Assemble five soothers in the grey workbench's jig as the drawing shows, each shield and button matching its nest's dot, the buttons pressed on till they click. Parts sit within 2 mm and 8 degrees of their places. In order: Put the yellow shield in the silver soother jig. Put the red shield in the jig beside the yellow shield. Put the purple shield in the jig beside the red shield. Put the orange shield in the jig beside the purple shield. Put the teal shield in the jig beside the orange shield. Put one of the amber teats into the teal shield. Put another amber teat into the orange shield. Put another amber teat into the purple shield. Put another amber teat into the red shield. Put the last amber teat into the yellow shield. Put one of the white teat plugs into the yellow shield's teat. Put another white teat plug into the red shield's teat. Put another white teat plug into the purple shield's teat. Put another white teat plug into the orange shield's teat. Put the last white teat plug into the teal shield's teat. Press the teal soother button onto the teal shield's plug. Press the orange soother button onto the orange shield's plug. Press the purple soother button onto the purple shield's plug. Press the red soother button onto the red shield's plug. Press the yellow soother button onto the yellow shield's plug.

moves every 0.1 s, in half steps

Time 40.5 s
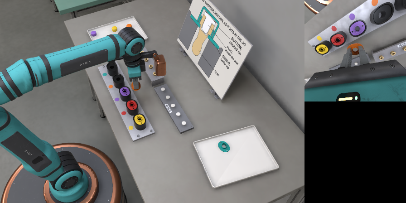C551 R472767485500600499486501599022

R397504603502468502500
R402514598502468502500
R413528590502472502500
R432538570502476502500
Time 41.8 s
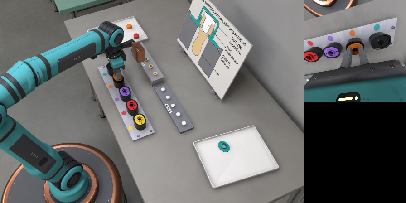C551 R451775507500600500460500592022

R498508498
R498510498
R498512498
R498512500
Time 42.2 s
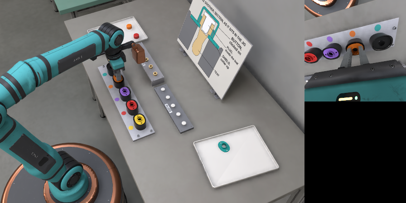C551 R451777507500600500460500592022

R498510500
R498506500
hold
hold
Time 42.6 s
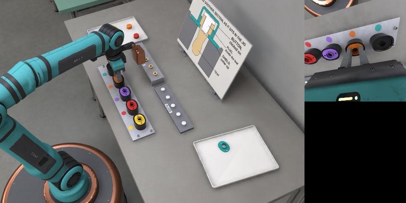C551 R451778507500600500460500592022

hold
R498500498
R498494498
R498496498
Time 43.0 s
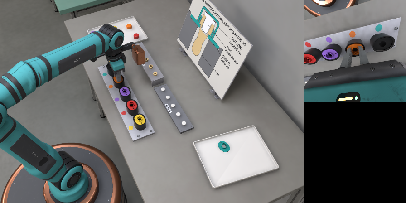C551 R451779507500600500460500592022

R498504500
hold
hold
R498498500
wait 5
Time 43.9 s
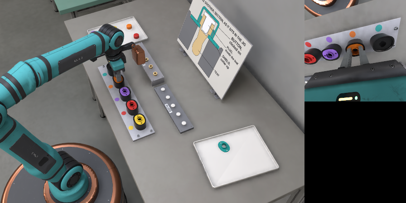C551 R451778507500600500460500591022

hold
hold
R498498500500500500512
hold
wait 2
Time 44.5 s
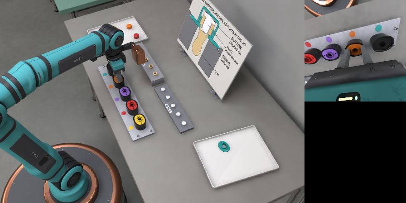C551 R451778507500600500460500591034

hold
R500484498
R503464495
R523448479
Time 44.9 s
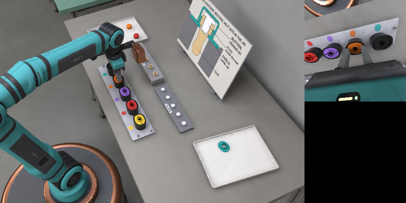C551 R452775507500600500460500591034

R551442458
R579454434500498500500
R599468420
R608484412
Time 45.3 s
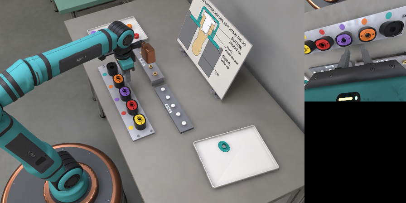C551 R462769499500600500459500591034

R613492407498496498500
R612496405
R614498405498496498500
R615498407
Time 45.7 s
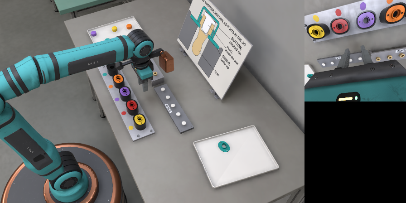C551 R482768482499600500457499590034

R617498407500496498500
R616500405
R616498405498496498500
R614500405
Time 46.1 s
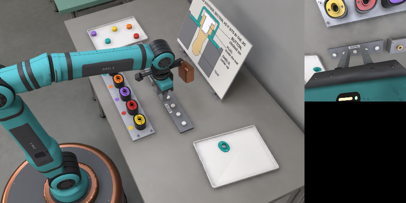C551 R499768470500600501456499590034

R614498405498496498500
R614500405
R616498405
R616498405498498498500
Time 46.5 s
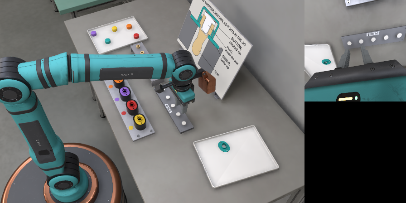C551 R520768453500600501454499589034

R617500407498496500500
R617500407
R617500407
R615506407500496498500
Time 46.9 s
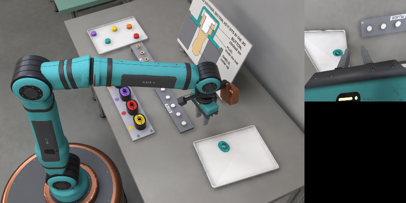C551 R539768438499600500453499588034

R613516407
R600536418
R583556431498498498500
R556566453
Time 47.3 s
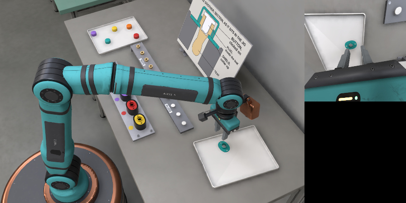C551 R554774425500600500451500587034

R534562473498498500500
R514544489
hold
hold
